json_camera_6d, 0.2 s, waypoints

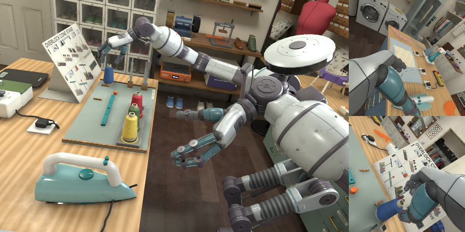R -343 -300 1346, -48 69 54, -77 -3 -64, 60, tips 22 18 153, 34 98 155, 9 98 154. L 15 46 634, -96 16 25, 7 -69 72, 119, tips 21 14 152, 30 -130 154, 6 -130 154. Base. Camera 1523, 18 -84 -51
{"right": {"position": [-0.343, -0.300, 1.346], "rotation": [0.420, 0.726, -0.545, -0.769, -0.035, -0.639], "gripper": 0.060, "thumb": [0.022, 0.018, 0.153], "index": [0.034, 0.098, 0.155], "middle": [0.009, 0.098, 0.154]}, "left": {"position": [0.015, 0.046, 0.634], "rotation": [-0.285, -0.707, -0.648, 0.071, -0.689, 0.721], "gripper": 0.119, "thumb": [0.021, 0.014, 0.152], "index": [0.030, -0.130, 0.154], "middle": [0.006, -0.130, 0.154]}, "base": [0.000, 0.000, 0.000]}

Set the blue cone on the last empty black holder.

{"right": {"position": [-0.347, -0.282, 1.357], "rotation": [0.420, 0.726, -0.545, -0.769, -0.035, -0.639], "gripper": 0.056, "thumb": [0.022, 0.022, 0.153], "index": [0.033, 0.096, 0.155], "middle": [0.009, 0.096, 0.154]}, "left": {"position": [0.015, 0.046, 0.634], "rotation": [-0.285, -0.707, -0.648, 0.071, -0.689, 0.721], "gripper": 0.119, "thumb": [0.021, 0.013, 0.152], "index": [0.030, -0.130, 0.154], "middle": [0.006, -0.130, 0.154]}, "base": [0.000, 0.000, 0.000]}
